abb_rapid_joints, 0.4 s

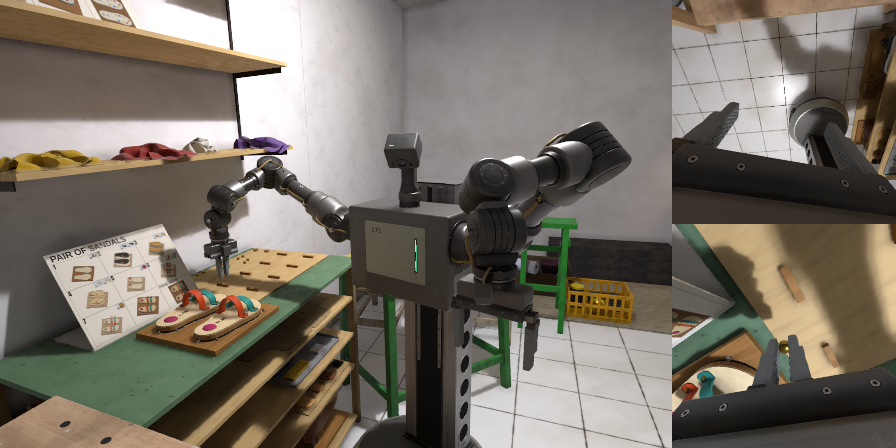R joints -5 119 -8 107 -68 23 21, 352 -605 78, 0 -1 -100, -100 -1 0, 13. L joints -25 137 29 105 -72 38 134, 456 439 191, 0 0 -100, 0 -100 0, 110. Torso joints 613. Base. Camera 1094 709 568, -70 -68 -22, -69 72 -5
T_ROB_R: MoveAbsJ [-5.3,119.1,-7.8,107.2,-68.0,23.0,20.9], vmax, fine, tool0;
T_ROB_R: g_MoveTo 12.7;
T_ROB_L: MoveAbsJ [-24.8,137.1,28.5,105.3,-71.7,38.5,133.9], vmax, fine, tool0;
T_ROB_L: g_MoveTo 110.0;
Set_torso [613.1];
Set_base [0.0,0.0,0.0];

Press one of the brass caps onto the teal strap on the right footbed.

T_ROB_R: MoveAbsJ [-20.5,127.4,10.8,115.9,-61.3,25.2,32.0], vmax, fine, tool0;
T_ROB_R: g_MoveTo 0.1;
Set_base [-0.1,0.0,0.0];
